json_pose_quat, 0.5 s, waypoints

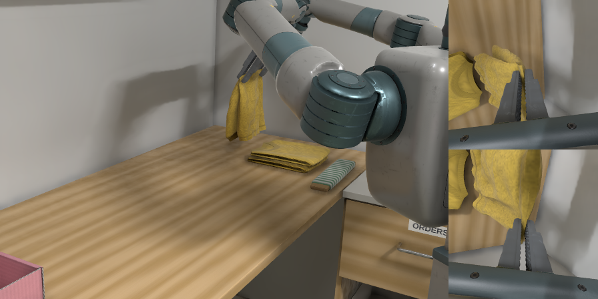R 927 -108 1063, 46 34 -82, 66 49 57, 8. L 846 -1 1062, 53 24 -82, 66 49 57, 7. Base. Camera -710 852 1372, 85 -44 -29, -45 -89 4
{"right": {"position": [0.927, -0.108, 1.063], "rotation": [0.136, 0.431, 0.851, 0.267], "gripper": 0.008}, "left": {"position": [0.846, -0.001, 1.062], "rotation": [0.185, 0.444, 0.843, 0.239], "gripper": 0.007}, "base": [0.000, 0.000, 0.000]}

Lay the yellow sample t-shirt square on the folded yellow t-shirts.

{"right": {"position": [0.927, -0.107, 1.042], "rotation": [0.137, 0.431, 0.851, 0.267], "gripper": 0.006}, "left": {"position": [0.847, -0.001, 1.042], "rotation": [0.186, 0.444, 0.844, 0.239]}}
